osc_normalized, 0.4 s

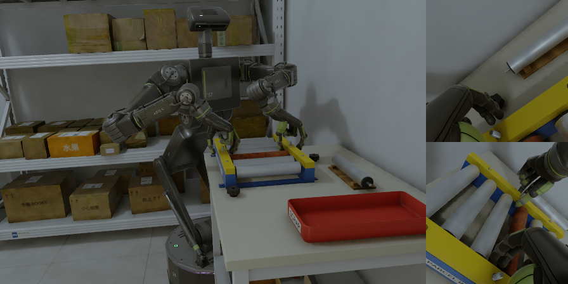R 409 -234 67, 1 -1 -100, 53 85 0, 46, tips 15 16 124, 24 78 126, 6 77 126, -10 40 66, -21 39 59. L 537 -35 64, 1 0 -100, -54 -84 0, 47, tips 15 -16 125, 23 -78 126, 6 -78 125, -10 -40 66, -22 -39 59. Base. Camera 1213 -871 380, -77 58 -27, 61 79 -5

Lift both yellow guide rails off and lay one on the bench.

[-0.001, 0.003, -0.013, 0.001, 0.004, 0.000, 0.33, 0.000, 0.059, 0.000, 0.000, -0.068, 0.000, 0.000, -0.061, 0.000, 0.000, 0.000, 0.000, 0.000, 0.000, 0.000, 0.000, 0.001, -0.004, 0.000, 0.000, 0.000, 0.33, -0.001, -0.061, 0.000, 0.000, 0.067, 0.000, 0.000, 0.061, 0.000, 0.000, 0.000, 0.000, 0.000, 0.000, 0.000, 0.000, 0.000, 0.000]
